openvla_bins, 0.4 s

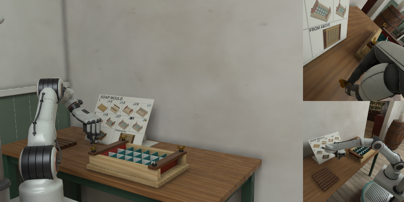R -316 216 1805, 10 99 12, 92 -4 -39, 0, tips 21 56 176, 23 76 178, 9 62 96, -14 57 85, -30 57 77. Base. Camera 558, -2 -99 -16

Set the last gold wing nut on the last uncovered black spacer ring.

128 121 126 128 128 128 0 128 128 128 128 128 128 128 129 125 128 129 125 127 129 126 128 128 128
